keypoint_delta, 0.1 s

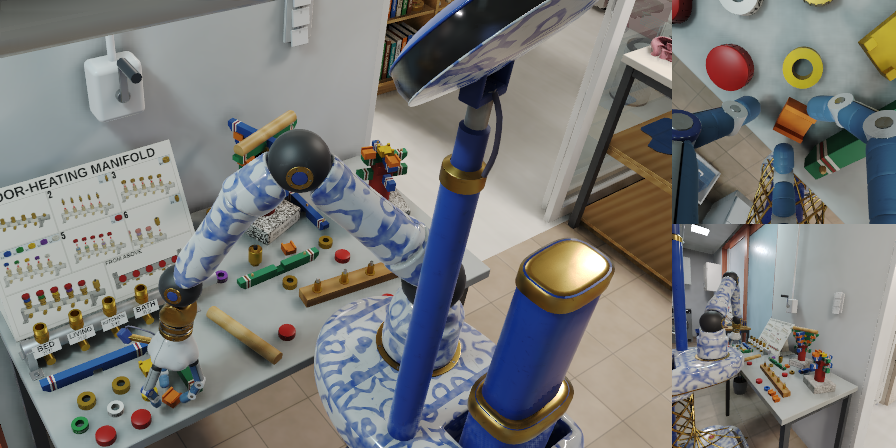R -210 1192 895, -11 98 -15, 58 19 79, 42, tips 0 -29 147, 25 14 146, -25 14 146. Base. Camera 1964, 6 64 76, 100 -9 0

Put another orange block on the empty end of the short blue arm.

R500511500501500503496498496t500501500i499499500m501499500 B500500500
